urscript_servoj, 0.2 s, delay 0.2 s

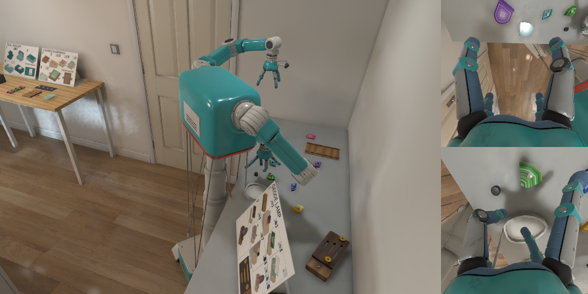R joints 34 35 -73 131 -138 99 19, 218 -131 104, 0 1 -100, -28 -96 -1, 36, tips 0 -24 123, 93 0 111, 0 25 123, -94 0 111. L joints 88 53 -58 104 -78 104 -18, 423 175 438, 0 0 -100, 0 -100 0, 126, tips 0 73 123, 73 0 123, 0 -73 123, -73 0 123. Torso joints 647. Base. Camera -541 -1082 1058, 38 73 -57, 89 -45 2
servoj([0.5912, 0.6157, -1.2780, 2.2783, -2.4068, 1.7203, 0.3233]) # right
rq_move(183) # right
set_thumb([0.000, -0.024, 0.123]) # right
set_index([0.093, 0.000, 0.111]) # right
set_middle([0.000, 0.025, 0.123]) # right
set_ring([-0.094, 0.000, 0.111]) # right
servoj([1.5337, 0.9269, -1.0139, 1.8167, -1.3529, 1.8119, -0.3217]) # left
rq_move(0) # left
set_thumb([0.000, 0.073, 0.123]) # left
set_index([0.073, 0.000, 0.123]) # left
set_middle([0.000, -0.073, 0.123]) # left
set_ring([-0.073, 0.000, 0.123]) # left
set_torso([0.647])
set_base([0.000, 0.000, 0.0000])

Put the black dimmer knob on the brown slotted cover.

servoj([0.6711, 0.4387, -1.3972, 2.0626, -2.4249, 1.6264, 0.1055]) # right
rq_move(182) # right
set_index([0.097, 0.000, 0.108]) # right
set_ring([-0.096, 0.000, 0.108]) # right
set_base([0.000, 0.000, -0.0002])
